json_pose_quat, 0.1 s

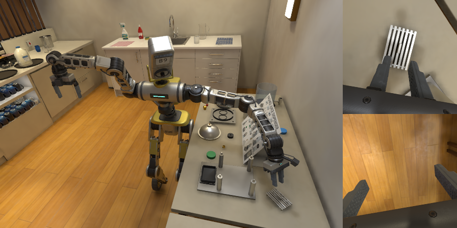R 346 -429 461, 0 0 -100, -10 100 0, 110. L 431 663 110, 26 22 -94, 64 -77 0, 30. Base. Camera 1139 395 941, -80 -25 -55, -25 96 -8
{"right": {"position": [0.346, -0.429, 0.461], "rotation": [0.000, -0.048, 0.999, -0.001], "gripper": 0.110}, "left": {"position": [0.431, 0.663, 0.110], "rotation": [0.058, -0.925, -0.338, -0.163], "gripper": 0.030}, "base": [0.000, 0.000, 0.000]}

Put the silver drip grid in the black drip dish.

{"right": {"position": [0.345, -0.429, 0.461]}, "left": {"position": [0.435, 0.668, 0.089], "rotation": [0.058, -0.928, -0.328, -0.165]}}
